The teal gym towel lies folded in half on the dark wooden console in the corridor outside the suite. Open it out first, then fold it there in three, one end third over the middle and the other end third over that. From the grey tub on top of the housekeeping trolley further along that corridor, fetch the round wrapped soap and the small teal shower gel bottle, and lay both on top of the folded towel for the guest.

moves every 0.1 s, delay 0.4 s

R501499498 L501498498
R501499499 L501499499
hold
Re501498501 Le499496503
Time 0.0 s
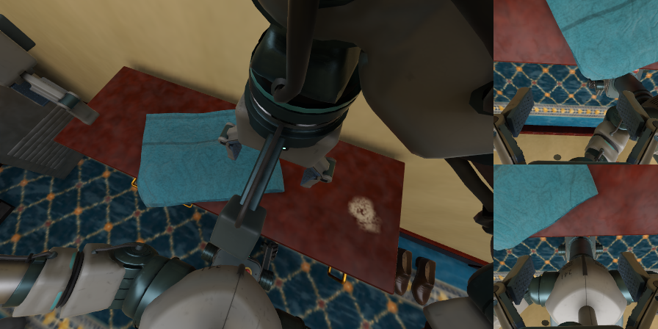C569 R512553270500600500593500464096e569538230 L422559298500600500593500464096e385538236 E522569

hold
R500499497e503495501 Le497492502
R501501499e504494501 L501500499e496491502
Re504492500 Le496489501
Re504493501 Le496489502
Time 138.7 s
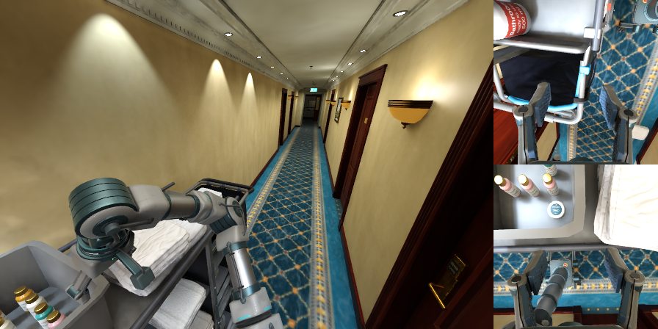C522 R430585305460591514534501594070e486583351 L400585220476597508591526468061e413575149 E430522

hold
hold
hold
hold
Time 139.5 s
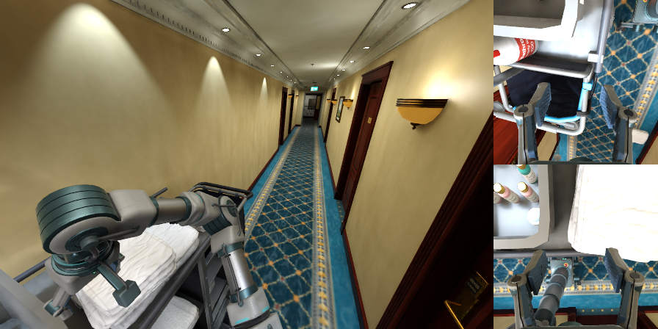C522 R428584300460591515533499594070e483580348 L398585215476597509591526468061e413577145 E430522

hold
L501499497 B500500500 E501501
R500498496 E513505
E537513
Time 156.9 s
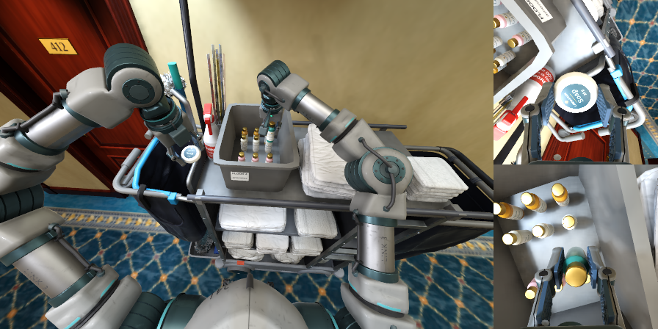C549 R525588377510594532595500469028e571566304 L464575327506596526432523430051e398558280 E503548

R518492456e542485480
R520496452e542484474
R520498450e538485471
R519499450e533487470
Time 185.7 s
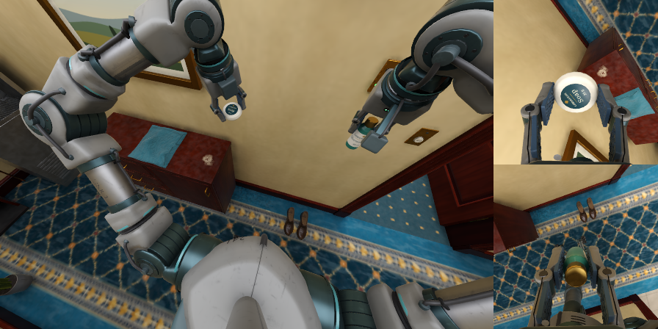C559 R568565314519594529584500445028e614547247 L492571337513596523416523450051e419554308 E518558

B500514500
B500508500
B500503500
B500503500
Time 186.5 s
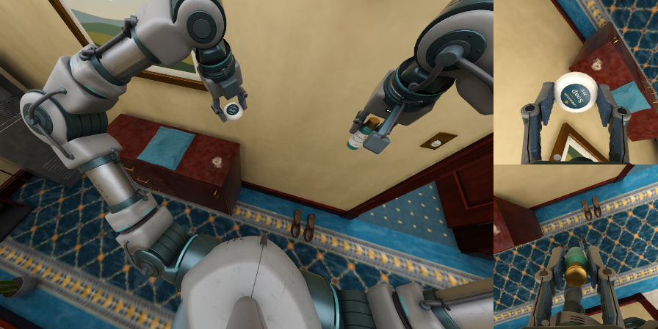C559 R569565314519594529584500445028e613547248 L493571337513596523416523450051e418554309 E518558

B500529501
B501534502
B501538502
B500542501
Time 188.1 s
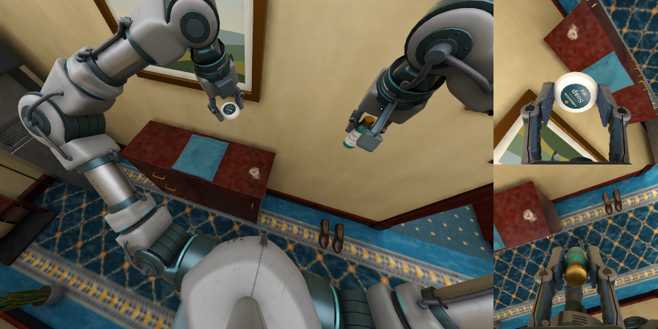C558 R566565315519594529584500445028e611546249 L490571338512596523416523450051e416555308 E518558

B500573503
B501573503
B501572503
B501571503
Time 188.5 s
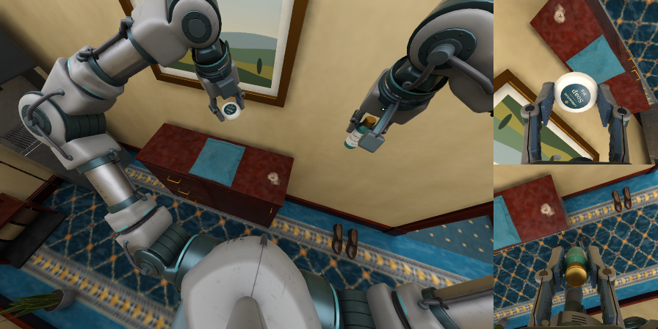C558 R567565315519594529584500445028e613546248 L491571338512596523416523450051e418555308 E518558

B501570502
B501568502
B501566502
B501564502
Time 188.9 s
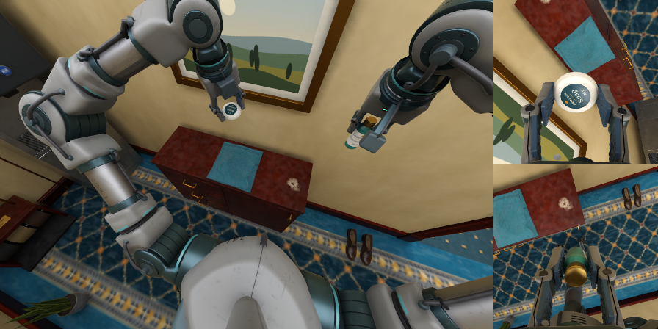C558 R567565314519594529584500445028e613547248 L491571338513596523416523450051e419554308 E518558

B501561502
B501558503
B501554502
B500551502
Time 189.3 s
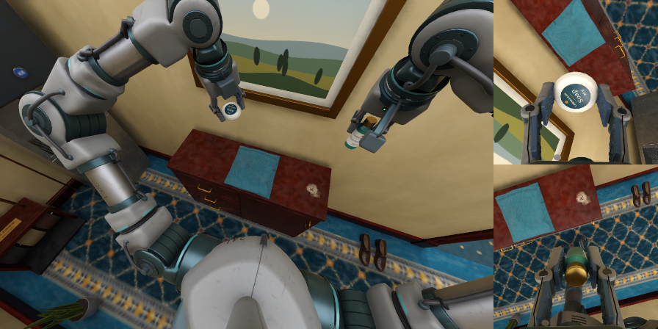C558 R567565314519594529584500445028e614547247 L491571338513596523416523450051e419554308 E518558

B500547502
B501543501
B501538501
B500533501
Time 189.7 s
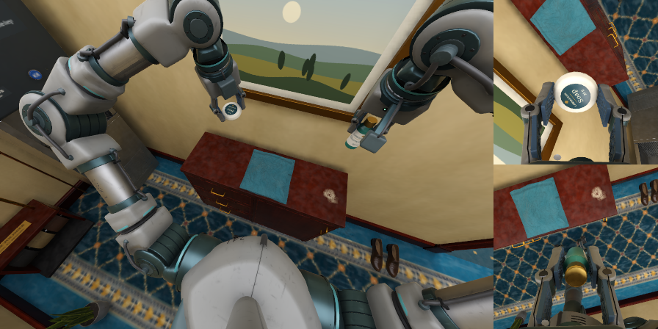C559 R568565314519594529584500445028e614547247 L492571338513596523416523450051e419554308 E518558

B500528501
B501524501
B501519501
B500514501
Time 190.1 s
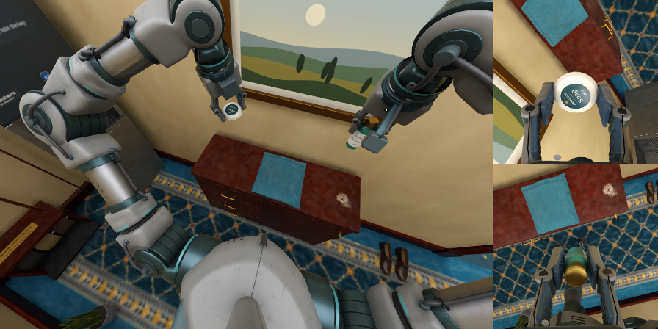C559 R568565314519594529584500445028e614547247 L492571337513596523416523450051e419554308 E518558

B500508500
hold
hold
hold
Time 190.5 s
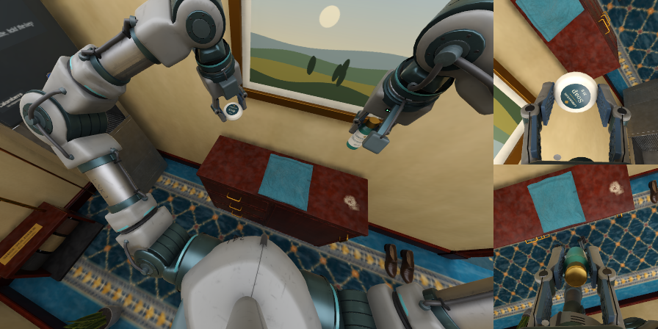C559 R568565314519594529584500445028e613547247 L492571337513596523416523450051e419554308 E518558

R502500498e498503508 L502500498e498508506
R499505499e501514516 L499505499e501520516
R497511500e504525521 L497511500e504531522
R497517501e505532521 L497518501e507537522
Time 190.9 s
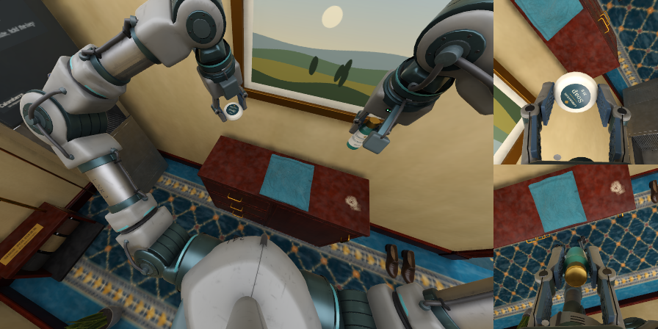C559 R569565314519594529584500445028e612547248 L492571337513596523416523450051e417554309 E518558

R498522500e506535519 L498523500e508539521
R499525498e505532513 L499525498e508539519
R500522497e502526506 L500521497e507533514
R500519497e500522503 L500518497e505527507
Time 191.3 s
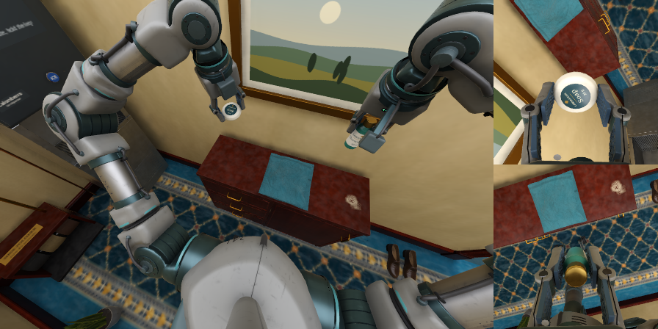C558 R567565315519594529584500445028e611549254 L491571338513596524416523450051e416558315 E518558

R500519497e500521502 L501519497e503524504
R500518498e500520502 L501518498e502521502
R501518499e500520502 L501518499e501520501
R501518499e500520501 L500518499e501520501
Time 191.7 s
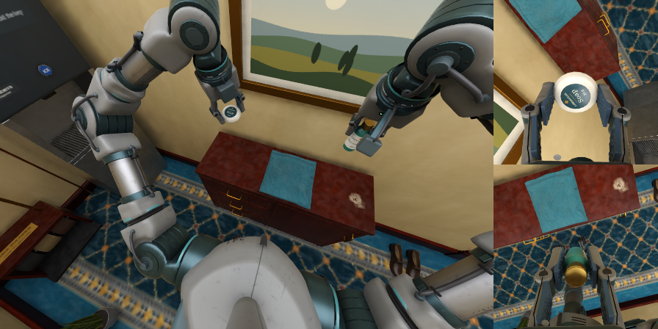C559 R567567314519594529584500445028e614553258 L491573337513596523416523450051e419565321 E518558

R500519498e500521501 L500519498e500521501
R500519498e500521502 L500519498e501521501
R500519498e500521502 L500519498e501521502
R500518498e500520502 L500517498e501520502
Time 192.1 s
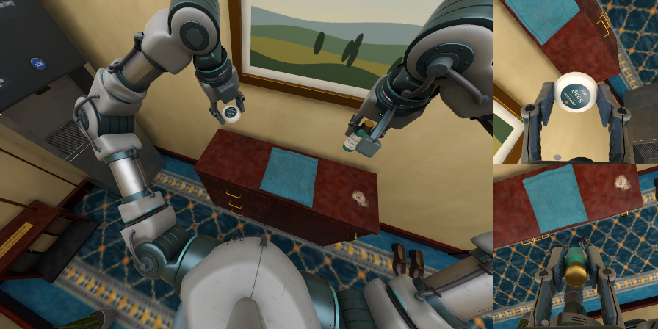C558 R567567314519594529584500445028e613553258 L491573337512596524416523450051e419565322 E518558

R500516498e499519502 L500515498e501519501
R500511498e497517501 L500511498e503517500
R500505498e497511501 L500505498e503510500
hold
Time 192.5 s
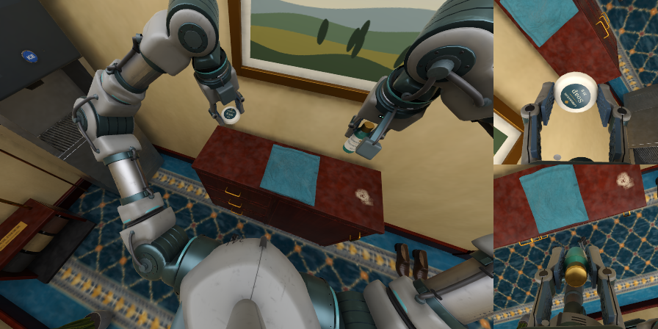C558 R567567313519594529584500445028e613553257 L490573336512596524416523450051e419566321 E518558

hold
hold
hold
R501501500500501500500 L502501500
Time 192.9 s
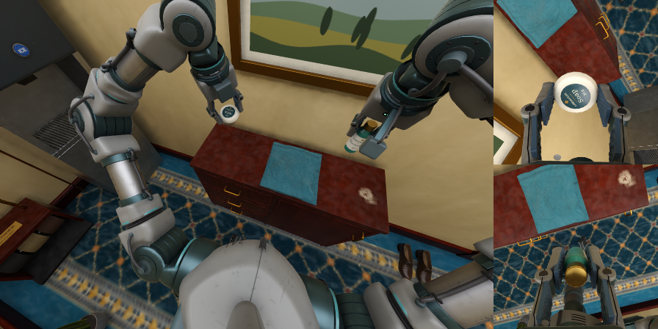C559 R566565311519594529584500445028e612553256 L490571334512596523416523450051e419565320 E518558

R503509505499507502500e500499498 L508509503e500499499
R505519511498514505500e498496495 L514517507e499495496
R506523514497516506500e497495495 L517520509e500494495
R506523515497516506500e496495497 L517521510e502495497
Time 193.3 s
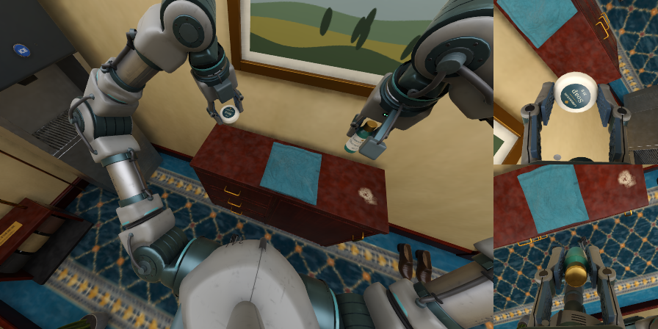C558 R566565311519594529583500445028e612554256 L490571335512596524416523450051e419565320 E518558

R506522515498517506500e498500503 L517521510e505499502
R505522514498517506500e501505509 L517521510e508504507
R505523514498516506500 L517521510
R506523514498516506500 L517521509
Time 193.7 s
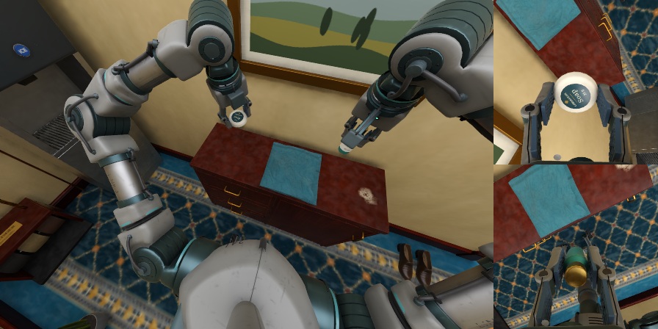C558 R568574317518596521571502429028e611552254 L496579339512597523416522450051e419563319 E518558

R506523514497516506500 L517521509
R505522514497517506500 L517520509
R505522514498517505500 L517520509
R505523514498516505500 L516521509
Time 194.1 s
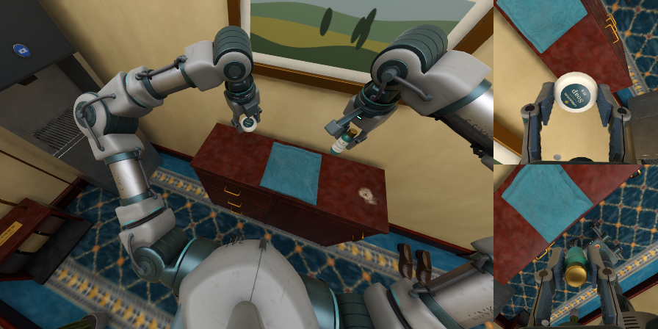C559 R570585324513598513550505413028e611553257 L504589344512596523416523450051e423564321 E518558

R505523514498516506500e500510512 L516521509e513507508
R505522514498516506500e500510512 L516520510
R506522514498516506500e502512512 L516520509e515513511
R506523514500516507500e505515511 L516521509499500500500
